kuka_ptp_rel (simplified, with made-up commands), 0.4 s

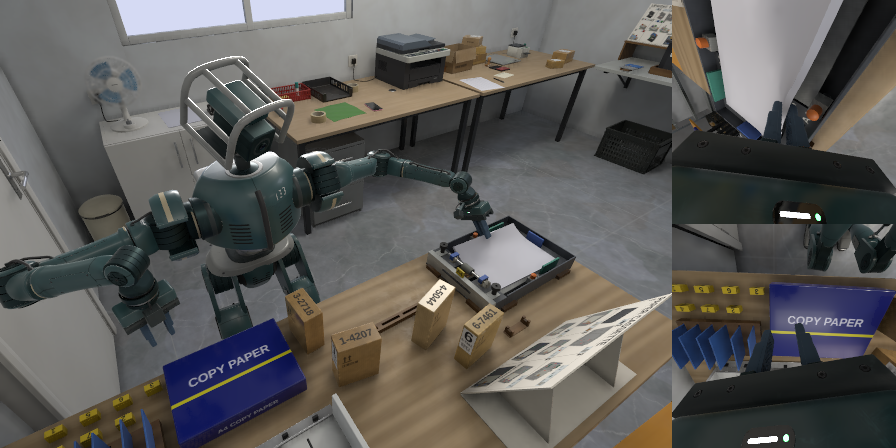R joints 95 82 -70 134 -72 107 39, 289 -313 989, -1 0 -100, -27 96 0, 31. L joints 120 118 -115 87 78 -56 66, 304 720 849, 52 25 -82, -84 0 -54, 8. Torso joints 317. Base. Camera 923 -218 1673, -69 39 -61, 50 87 -2

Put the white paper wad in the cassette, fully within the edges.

L: PTP_REL {A1 -0.17, A2 0.22, A3 0.43, A4 0.34, A5 -0.10, A6 -0.25, A7 0.01}
L: GRIP(20.0)
